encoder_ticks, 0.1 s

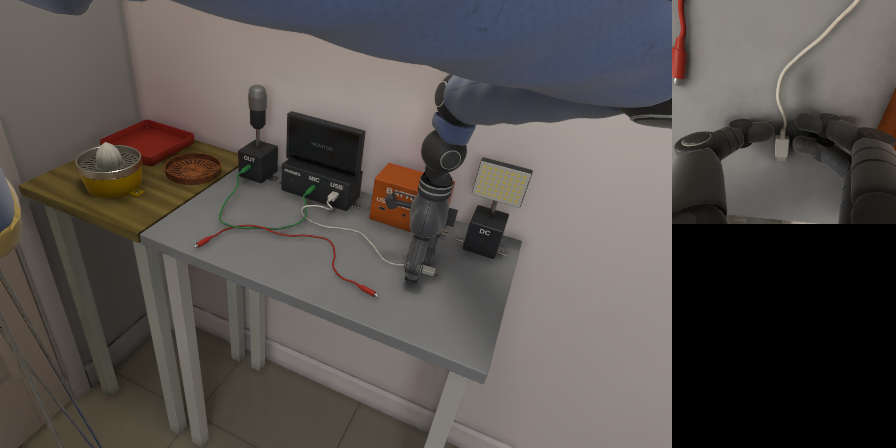R joints 79 37 -108 88 -65 -8 119, 776 -249 802, -1 0 -100, 93 38 0, 23, tips 0 -23 158, 15 22 159, -15 22 159. Torso joints 842. Base. Camera 79 -598 1415, 64 52 -57, 67 -74 8
2945,2470,821,3049,1306,1957,3396,23,0,-23,158,15,22,159,-15,22,159,842,0,0,2048

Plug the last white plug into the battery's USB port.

2944,2469,821,3048,1306,1958,3396,17,0,-21,159,15,18,160,-15,18,160,842,0,0,2048
